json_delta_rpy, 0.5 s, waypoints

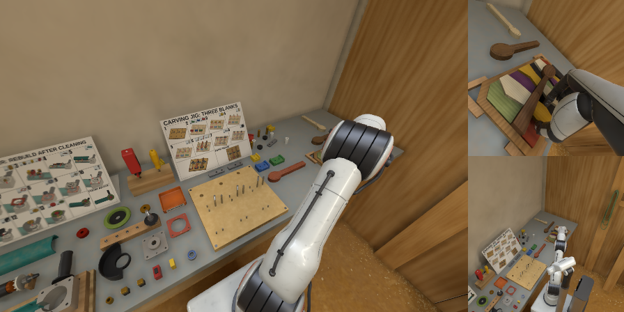R 329 -713 34, 0 -1 -100, 26 -96 1, 23, tips 21 35 177, 22 96 178, 9 63 90, -14 60 80, -31 59 72. Base. Camera 14 113 672, 66 -36 -66, -48 -88 0

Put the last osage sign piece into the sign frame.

{"arm": {"position": {"x": -0.1, "y": -0.2, "z": 0.2}, "rotation": {"roll": 0.1, "pitch": 0.0, "yaw": 0.0}, "grip": 0.21, "thumb": {"thumb_x": -0.2, "thumb_y": -4.2, "thumb_z": 0.2}, "index": {"index_x": -0.2, "index_y": 3.2, "index_z": 0.3}, "middle": {"middle_x": 0.0, "middle_y": 0.0, "middle_z": -0.1}, "ring": {"ring_x": 0.0, "ring_y": -1.0, "ring_z": 0.0}, "little": {"little_x": 0.3, "little_y": 0.0, "little_z": 0.6}}, "base": {"forward": 0.0, "left": 0.1, "turn_left": 0.0}}
